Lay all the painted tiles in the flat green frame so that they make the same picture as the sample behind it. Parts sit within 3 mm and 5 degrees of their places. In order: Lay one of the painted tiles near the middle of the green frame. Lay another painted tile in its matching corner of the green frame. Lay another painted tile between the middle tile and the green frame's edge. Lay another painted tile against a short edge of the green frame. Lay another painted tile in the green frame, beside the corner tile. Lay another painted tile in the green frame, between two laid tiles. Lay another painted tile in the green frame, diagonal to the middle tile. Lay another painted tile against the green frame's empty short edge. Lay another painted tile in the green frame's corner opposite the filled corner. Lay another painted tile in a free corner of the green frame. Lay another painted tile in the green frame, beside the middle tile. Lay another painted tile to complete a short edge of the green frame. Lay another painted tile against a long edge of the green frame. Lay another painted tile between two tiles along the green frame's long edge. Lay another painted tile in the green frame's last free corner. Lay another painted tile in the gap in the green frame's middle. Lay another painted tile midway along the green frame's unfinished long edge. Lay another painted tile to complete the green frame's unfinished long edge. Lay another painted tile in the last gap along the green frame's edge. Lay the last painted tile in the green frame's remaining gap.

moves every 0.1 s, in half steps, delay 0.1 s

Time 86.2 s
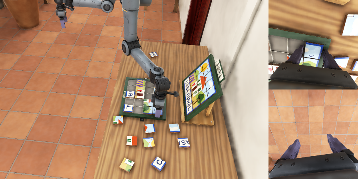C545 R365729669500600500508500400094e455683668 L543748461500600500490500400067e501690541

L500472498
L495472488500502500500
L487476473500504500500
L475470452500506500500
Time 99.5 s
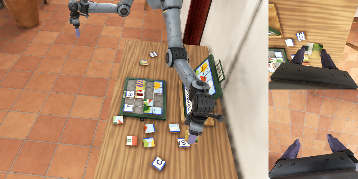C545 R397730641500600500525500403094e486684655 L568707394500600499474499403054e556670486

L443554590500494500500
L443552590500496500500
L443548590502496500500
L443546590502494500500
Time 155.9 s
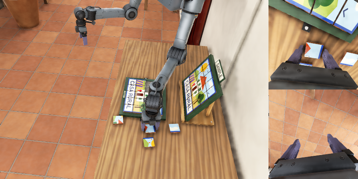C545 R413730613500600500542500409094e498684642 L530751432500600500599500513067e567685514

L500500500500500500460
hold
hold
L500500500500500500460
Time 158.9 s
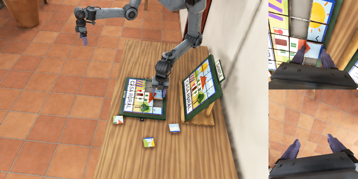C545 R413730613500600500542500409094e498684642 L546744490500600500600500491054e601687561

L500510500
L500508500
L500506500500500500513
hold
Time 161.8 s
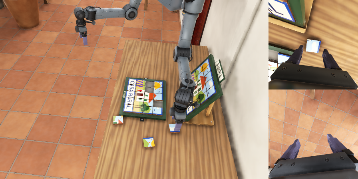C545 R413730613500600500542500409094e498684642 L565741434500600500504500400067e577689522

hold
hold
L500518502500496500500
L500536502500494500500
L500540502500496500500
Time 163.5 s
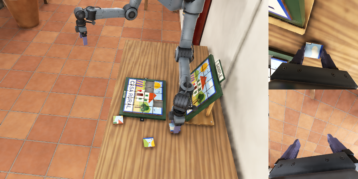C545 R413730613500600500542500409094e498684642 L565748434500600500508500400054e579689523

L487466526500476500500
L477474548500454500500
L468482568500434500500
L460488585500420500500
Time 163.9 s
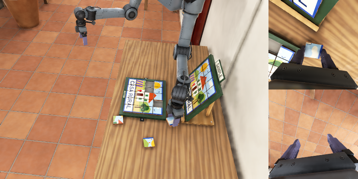C545 R413730612500600500542500409094e498684642 L560741444500600500541500409054e579691533

L454492591500410500500
L453498595502406500500
L455504594502410500500
L461508581502422500500
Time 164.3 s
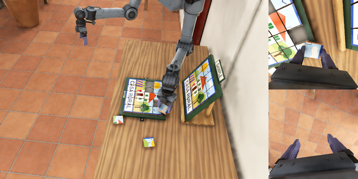C545 R413730613500600500542500409094e498684642 L550741465500600499590500457054e588691547

L469510564500438500500
L479510540500460500500
L489508520500478502500
L496506507
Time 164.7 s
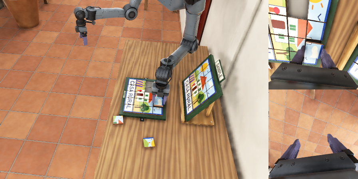C545 R413730613500600500542500409094e498684642 L545743475500600499599500489054e593690550

L500504502502498500500
hold
hold
hold
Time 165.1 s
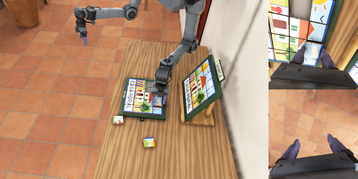C545 R413730613500600500542500409094e498684642 L545743475500600500600500491054e593690551

L500506500
L500510500
L500510500498502500500
L500510500
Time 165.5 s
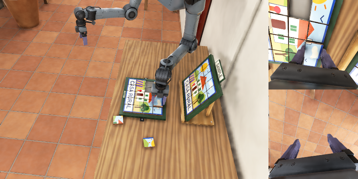C545 R413730613500600500542500409094e498684642 L545745475500600500600500491054e592690552

L500508500500500500500
L500506500502500500513
L499502498500500500500
hold
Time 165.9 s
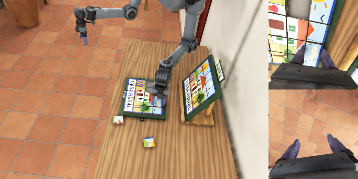C545 R413730613500600500542500409094e498684642 L545747475500600500600500490054e592690552

hold
L500500500
hold
L502498500
L502486500
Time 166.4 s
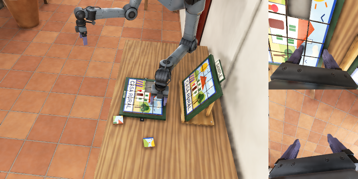C545 R413730613500600500542500409094e498684642 L545746475500600500600500491067e592690552

L499474498500502500500
L495476486500508500500
L491484469500520500500
L484490440500536500500
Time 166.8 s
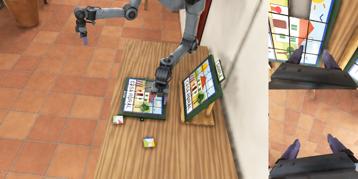C545 R413730613500600500542500409094e498684642 L544742473500600500599500486067e591691549

L477492414500552500500
L474494394500564500500
L472496383500572500500
L471498379500574500500
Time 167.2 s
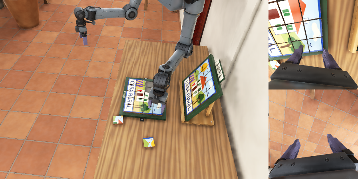C545 R413730613500600500542500409094e498684642 L539741453500600500584500446067e577690531

L469498379498574500500
L469500379498574500500
L470500383500572500500
L474500398500562502500
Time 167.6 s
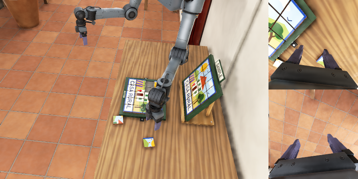C545 R413730613500600500542500409094e498684642 L532741426500600501540500409067e567681505

L481500421498548501500
L490504452498532500500
L494504474498518500500
L497504489
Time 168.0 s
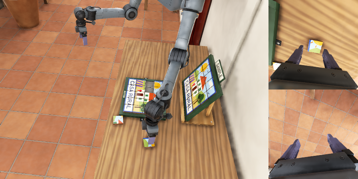C545 R413730612500600500542500409094e498684642 L529741411500600501510501401067e565673492

L499504498
hold
hold
hold
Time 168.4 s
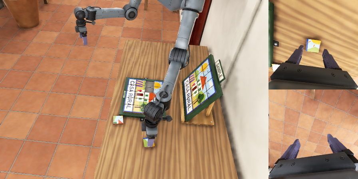C545 R413730613500600500542500409094e498684642 L528741410500600500507500400067e565672491

L500518502500496500500
L501538502500492500500
L501540502500494500500
L500532500500496500500
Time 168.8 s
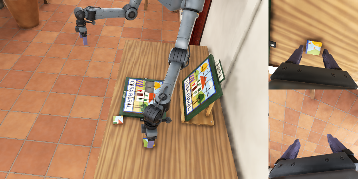C545 R413730613500600500542500409094e498684642 L528748411500600500511500401067e565671490

L500520498
L500510500
hold
L500502502
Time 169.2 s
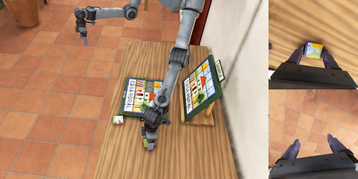C545 R413730613500600500542500409094e498684642 L528751410500600500512500401067e564670489

L500502500500500500460
L500500500500500500460
L500500500500500500460
hold
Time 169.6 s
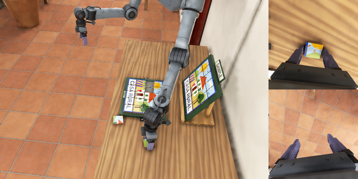C545 R413730613500600500542500409094e498684642 L528751410500600500512500401055e564670489

L500500500500500500460
L500500500500500500490
L500498500500500500490
L500486500500500500490
L500474502
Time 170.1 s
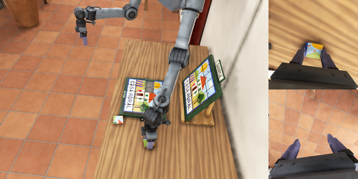C545 R413730613500600500542500409094e498684642 L528750410500600500512500401054e565671489

L501466513
L503466530500502500500
L502472556500504500500
L504480580500504500500
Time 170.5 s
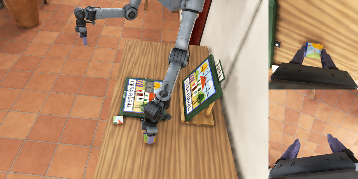C545 R413730612500600500542500409094e498684642 L529742417500600499511499401054e566678499

L506488597502506500500
L508494607502506499500
L507498611500506498500
L506500613500506500500
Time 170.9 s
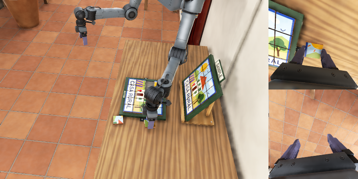C545 R413730613500600500542500409094e498684642 L530740440500600499506499400054e570688521

L504502613502506500500
L505502611502506500500
L505502611502508500500
L507502611502508499500
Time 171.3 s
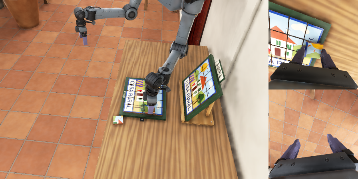C545 R413730613500600500542500409094e498684642 L531740462499600499502499400054e575691537

L507500611500506498500
L505500611500506500500
L505502609502506500500
L505502609502506500500e570482557
